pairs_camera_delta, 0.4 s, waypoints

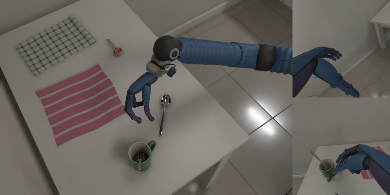R -3 67 918, 14 95 28, -99 14 0, 25, tips 15 21 144, 23 62 142, 6 62 143, -9 32 70. L 427 430 526, 5 52 85, 84 -49 25, 116, tips 15 27 139, 23 -111 142, 6 -111 142, -10 -112 137. Camera 994, -5 -52 -85

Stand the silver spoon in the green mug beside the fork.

R: position x=+41 y=-24 z=+50 rotation rx=+24.1 ry=+3.7 rz=+7.5 grip=+1 thumb thumb_x=+0 thumb_y=-1 thumb_z=+0 index index_x=+0 index_y=+0 index_z=+0 middle middle_x=+0 middle_y=+0 middle_z=+0 ring ring_x=+0 ring_y=+0 ring_z=+0 | L: position x=+0 y=+0 z=+0
